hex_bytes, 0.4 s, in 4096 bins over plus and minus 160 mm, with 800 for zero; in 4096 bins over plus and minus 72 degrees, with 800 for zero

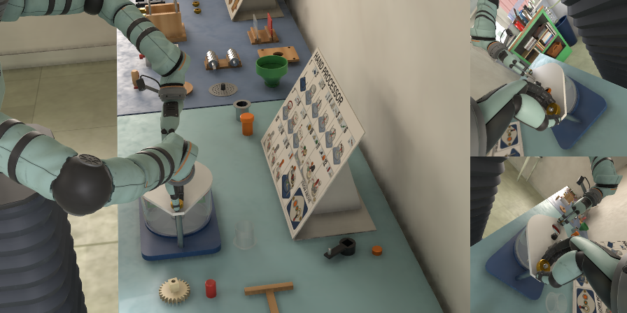R -159 946 1280, -1 100 -1, -3 1 100, 19, tips 13 24 104, 20 56 105, 5 55 105. L -188 947 1490, 0 100 0, -4 0 100, 19, tips 13 -24 104, 20 -56 105, 4 -55 105. Base. Camera 1082, -2 55 84, 100 4 0

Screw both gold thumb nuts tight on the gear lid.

80C8008037FD7FB9CAF2D8008008008008008008008008007FF7FC7FE80C7FE9C6F407F48017FE800800800800800800800800800
